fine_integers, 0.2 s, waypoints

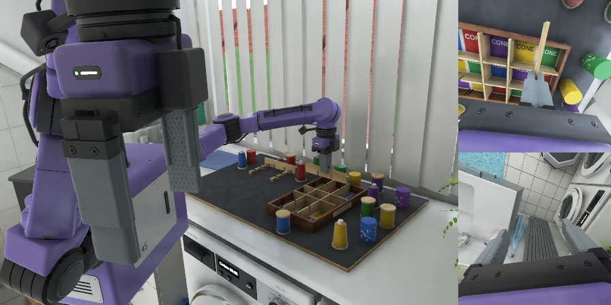R 403 -410 494, 0 0 -100, 0 100 0, 94. L 451 614 111, -1 0 -100, 51 86 0, 3. Base. Camera 546 -631 622, -32 89 -33, 95 31 -7
40348,-40954,49409,-43,-31399,-20,9400,45092,61388,11075,-8348,-30197,22,295,0,0,0

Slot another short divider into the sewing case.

40323,-40946,49413,-44,-31395,-27,9400,48087,59587,10455,-8408,-30282,-14,0,1,-2,2
